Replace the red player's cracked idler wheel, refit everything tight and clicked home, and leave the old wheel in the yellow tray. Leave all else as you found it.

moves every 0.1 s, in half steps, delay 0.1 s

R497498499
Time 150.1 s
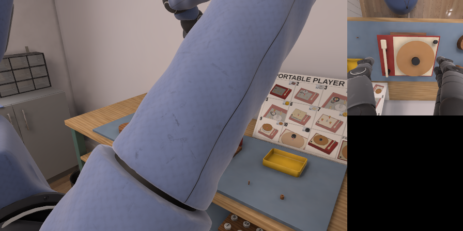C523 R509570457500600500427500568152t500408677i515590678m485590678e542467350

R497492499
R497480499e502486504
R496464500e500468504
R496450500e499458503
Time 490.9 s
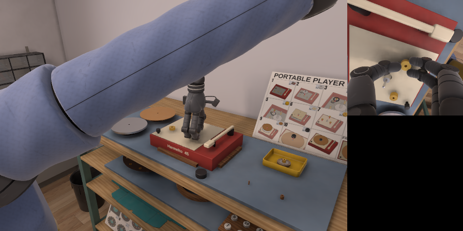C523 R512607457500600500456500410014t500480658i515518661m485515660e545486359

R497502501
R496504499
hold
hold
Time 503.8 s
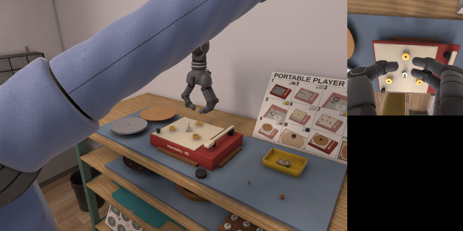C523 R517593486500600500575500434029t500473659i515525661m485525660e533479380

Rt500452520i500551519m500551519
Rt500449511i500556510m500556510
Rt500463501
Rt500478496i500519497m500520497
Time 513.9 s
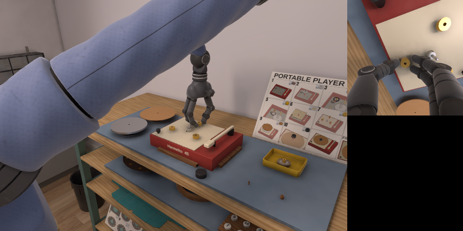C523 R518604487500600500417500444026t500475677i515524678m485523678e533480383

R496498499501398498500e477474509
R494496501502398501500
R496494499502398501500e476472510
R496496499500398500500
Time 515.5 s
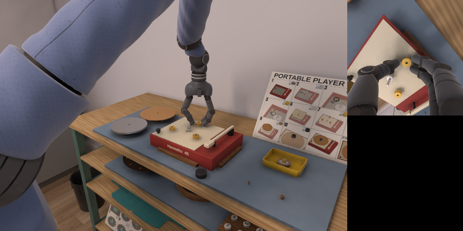C523 R517604486500600500600500499026t500475677i515524678m485523678e511456390

R497500501501502498500t500506500i500495500m500494500e518516498
R497498501501506498500i500495500e525524495
R498498499500510500500t500505500i500495500m500495500e528526495
R497498501500518500500t500501499i500498499m500499499e531530494
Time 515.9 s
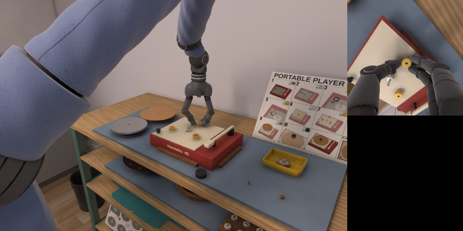C523 R517604486500600500600500496017t500480677i515520678m485519678e513458389

R497498501500532500500t500504498i500497499m500497499
R497498501500560500500t500507497i500495498m500496498
R497498501500588500500m500495498
R499498502498600499500t500507497
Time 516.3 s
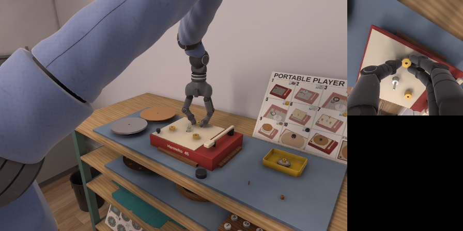C523 R517604486500600501593500462014t500481676i515519678m485517678e519463387

R499496502498602499500i500495498
R499496502500602500500e528536497
R500496500500602500500t500508497i500494498m500496499
R499496497498604499500
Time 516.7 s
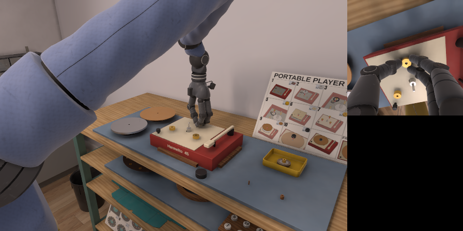C523 R518605487500600501541500409014t500481676i515518677m485516677e526471385

R499496497498604499500e523536498
R499496497500602500500
R499496497500602500500
R499496497497600501500i500496499m500498500e519532501
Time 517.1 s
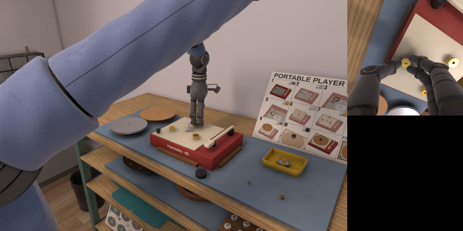C523 R518604487500600501466501406013t500480676i515518677m485515677e531478383

R499498497497598501500
R498496496498598499500
R496498495498598499500e517532500
R496498495500598500500
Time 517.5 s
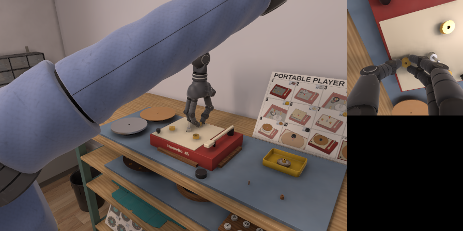C523 R519604487500600500411500454014t500481676i515518678m485515678e535485383

R496496495500598500500e514528500
R496496495497598501500
R493498496497598501500
R493498496498598499500e512530501
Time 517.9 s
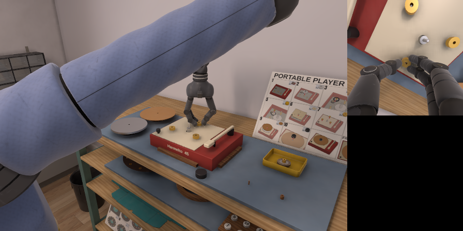C523 R519604486500600500403500525014t500481676i515518678m485516678e539490382

R493496496500598500500e510524499
R492498497499598502500e511528502
R492498497499598502500e511528502
R494496498498598499500e509528504
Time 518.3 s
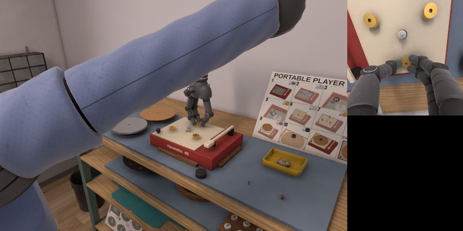C523 R519605486500600500446500584013t500481676i515518678m485516678e541495381

R493498500498598499500
R493498500500598500500i500494498m500495498e508524503
R493498500500598500500
R493498500500594500500e498498503
